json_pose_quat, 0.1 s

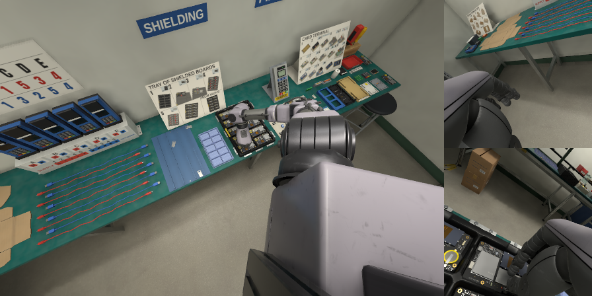R 141 -498 22, 0 0 -100, -49 87 0, 0, tips 15 38 124, 21 54 125, 5 44 64, -12 41 58, -28 39 52. L 299 360 194, 0 0 -100, -100 0 0, 96, tips 15 12 123, 26 -105 124, 5 -106 125, -16 -106 122, -40 -102 103. Base. Head -76 66. Camera 174 -58 900, 10 -40 -91, -97 -24 0
{"right": {"position": [0.141, -0.498, 0.022], "rotation": [0.001, -0.255, 0.967, 0.000], "gripper": 0.000, "thumb": [0.015, 0.038, 0.124], "index": [0.021, 0.054, 0.125], "middle": [0.005, 0.044, 0.064], "ring": [-0.012, 0.041, 0.058], "little": [-0.028, 0.039, 0.052]}, "left": {"position": [0.299, 0.360, 0.194], "rotation": [0.000, 0.707, -0.707, 0.000], "gripper": 0.096, "thumb": [0.015, 0.012, 0.123], "index": [0.026, -0.105, 0.124], "middle": [0.005, -0.106, 0.125], "ring": [-0.016, -0.106, 0.122], "little": [-0.040, -0.102, 0.103]}, "base": [0.000, 0.000, 0.000], "head": [-1.326, 1.148]}

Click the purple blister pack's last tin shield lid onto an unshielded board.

{"right": {"position": [0.141, -0.497, 0.020], "thumb": [0.016, 0.045, 0.122], "index": [0.021, 0.047, 0.123], "middle": [0.005, 0.044, 0.065], "ring": [-0.011, 0.041, 0.059], "little": [-0.027, 0.039, 0.052]}, "head": [-1.325, 1.148]}
